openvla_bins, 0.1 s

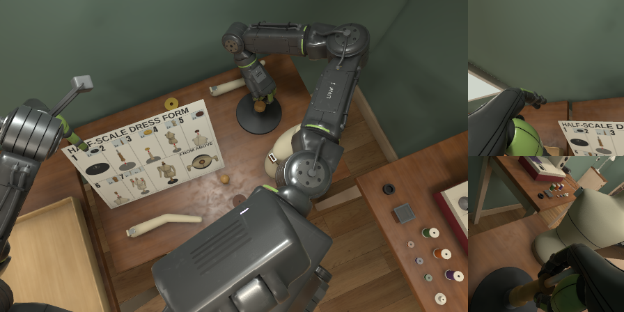R 91 -201 1027, 1 26 97, 67 71 -20, 17, tips 15 30 124, 23 63 125, 6 61 125, -10 43 56, -22 42 51. L -354 -54 659, 1 26 97, 79 59 -17, 96, tips 15 12 123, 23 -106 124, 6 -106 125, -10 -40 66, -21 -39 59. Base. Camera 1109, -1 -26 -97

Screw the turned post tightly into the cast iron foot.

129 129 130 128 128 128 6 128 128 128 128 128 128 128 128 128 128 128 128 128 128 128 128 128 128 128 128 128 255 128 128 128 128 128 128 128 128 128 128 128 128 128 128 128 128 128 128
